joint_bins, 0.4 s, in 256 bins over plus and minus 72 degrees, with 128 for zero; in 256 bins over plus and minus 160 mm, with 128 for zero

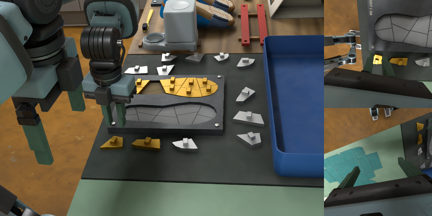R joints 145 36 -81 107 -63 105 -103, 424 -145 299, 0 0 -100, 0 100 0, 110. L joints 131 47 -107 135 88 -78 -7, 363 176 52, 0 0 -100, 100 -8 0, 23. Torso joints 357. Base. Camera 715 -589 695, -23 77 -60, 97 23 -9

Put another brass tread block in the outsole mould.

128 128 128 128 128 128 128 255 125 118 129 124 126 129 133 54 128 128 128 128
